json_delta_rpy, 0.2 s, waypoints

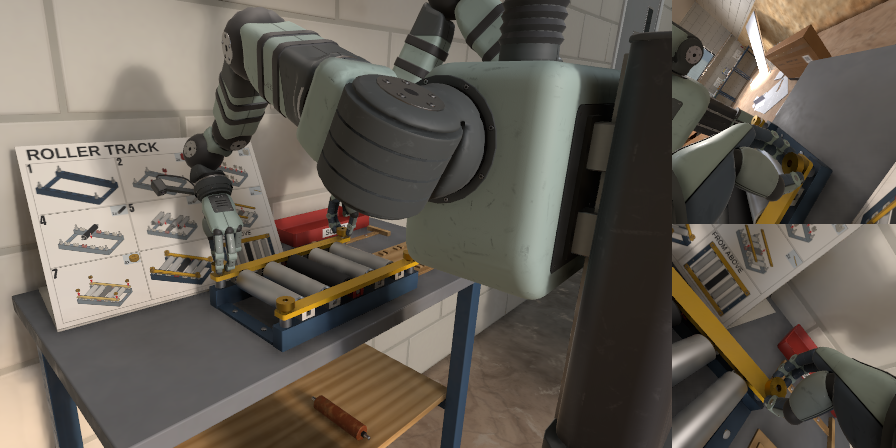R 474 -156 75, -1 1 -100, 100 1 -1, 19, tips 13 24 104, 20 56 105, 4 55 104, -9 36 46. L 477 143 75, -1 0 -100, 97 -22 -1, 18, tips 12 -24 104, 20 -55 105, 4 -54 104, -8 -36 47. Base. Camera -173 524 375, 67 -68 -29, -71 -71 2

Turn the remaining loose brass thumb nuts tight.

{"right": {"position": {"x": 0.9, "y": 0.0, "z": 0.3}, "rotation": {"roll": -0.4, "pitch": 0.0, "yaw": -24.0}, "grip": 0.04, "thumb": {"thumb_x": 5.0, "thumb_y": 24.5, "thumb_z": -9.5}, "index": {"index_x": -2.0, "index_y": -14.1, "index_z": -4.0}, "middle": {"middle_x": 0.4, "middle_y": -8.6, "middle_z": -3.2}, "ring": {"ring_x": -0.1, "ring_y": 0.0, "ring_z": -0.1}}, "left": {"position": {"x": -0.1, "y": 1.1, "z": 0.4}, "rotation": {"roll": 0.1, "pitch": 0.0, "yaw": -2.7}, "grip": 0.04, "thumb": {"thumb_x": 2.0, "thumb_y": -23.5, "thumb_z": -8.5}, "index": {"index_x": -2.0, "index_y": 13.0, "index_z": -4.0}, "middle": {"middle_x": 0.0, "middle_y": 9.0, "middle_z": -3.0}, "ring": {"ring_x": 0.0, "ring_y": -1.0, "ring_z": -1.0}}}
